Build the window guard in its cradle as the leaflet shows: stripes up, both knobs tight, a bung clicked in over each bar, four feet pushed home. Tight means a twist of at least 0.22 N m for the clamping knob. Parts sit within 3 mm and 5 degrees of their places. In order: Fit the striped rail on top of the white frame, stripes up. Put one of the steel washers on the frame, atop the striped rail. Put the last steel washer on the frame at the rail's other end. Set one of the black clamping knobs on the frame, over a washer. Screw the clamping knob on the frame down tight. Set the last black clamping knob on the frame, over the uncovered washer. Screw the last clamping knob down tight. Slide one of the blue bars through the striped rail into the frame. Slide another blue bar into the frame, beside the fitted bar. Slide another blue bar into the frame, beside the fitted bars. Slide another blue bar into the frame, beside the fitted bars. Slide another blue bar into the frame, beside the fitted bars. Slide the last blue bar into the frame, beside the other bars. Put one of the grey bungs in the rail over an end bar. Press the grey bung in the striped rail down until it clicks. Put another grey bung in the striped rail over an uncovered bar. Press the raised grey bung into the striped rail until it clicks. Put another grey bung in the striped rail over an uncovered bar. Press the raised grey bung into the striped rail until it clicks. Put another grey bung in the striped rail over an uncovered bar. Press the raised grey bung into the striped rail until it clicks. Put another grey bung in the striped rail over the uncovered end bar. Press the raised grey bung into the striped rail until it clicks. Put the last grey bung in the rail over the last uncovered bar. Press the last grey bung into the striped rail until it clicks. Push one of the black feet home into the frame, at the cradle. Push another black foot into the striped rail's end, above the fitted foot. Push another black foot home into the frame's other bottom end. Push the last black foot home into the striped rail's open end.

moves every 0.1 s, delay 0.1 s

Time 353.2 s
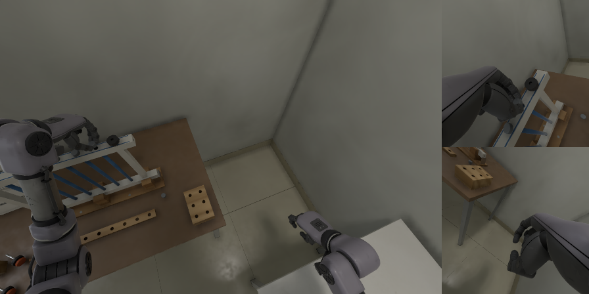C561 R566687271500600500456500590007t516531608i522562610m505544574r489540566l473538559e593637171 L403622321499600503484503401011t516466624i522441625m505440625r488457556l472460551e407632241 E494560

L499507500t502474489m500512494
L499507499
L500508497500500500500
L500509497
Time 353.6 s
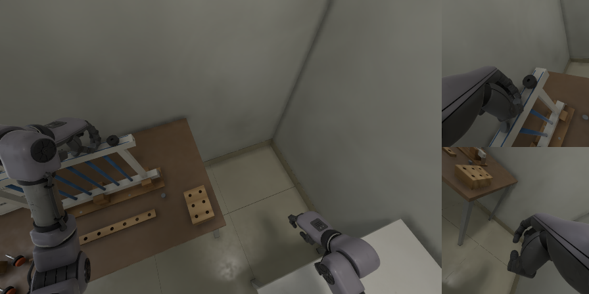C561 R566687272500600500456500590007t516531608i522562610m505544574r489540566l473538559e593637171 L403623321499600504484504401010t516466624i522440625m505440625r488457556l472460551e407633240 E494560

hold
L499507498
L499507498
hold
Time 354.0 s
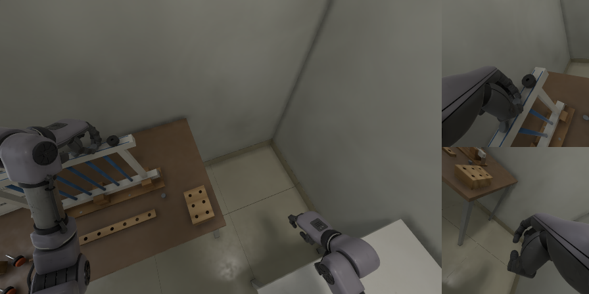C561 R566687272500600500456500590007t516531608i522562610m505544574r489540566l473538559e593637171 L403624321499600505484505401010t515466624i522440625m505440624r488457556l472460551e407634239 E494560

hold
L499508498
L499510497
hold
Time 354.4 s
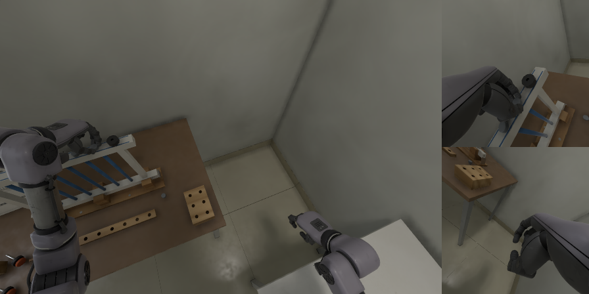C561 R566687272500600500456500590007t516531608i522562610m505544574r489540566l473538559e592637171 L403624321499600505484505401010t516465624i522440625m505440624r488457556l472460551e407634239 E494560

L499508498
L500504499
L500500500t502480492i499511496m500509496
L500499500t501493498i500504499m500503499
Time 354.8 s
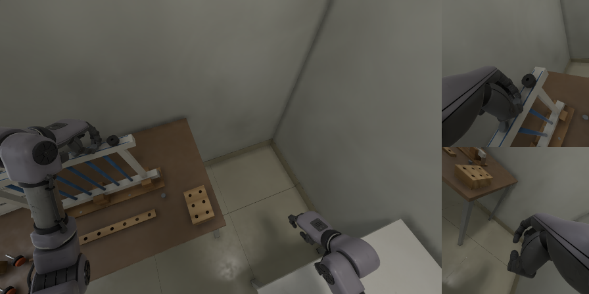C561 R566687271500600500456500590007t516531608i522562610m505544574r489540566l473538559e593637171 L403624321499600504484504401011t515466624i522440625m505440625r488457556l472460551e407633240 E494560

Lt500501500i500499500m500500499
Lm500499500
Li500499500
Lt500500499m500499500
L500499500t500501500i500498500m500499500
L500492502498500500500t500502500
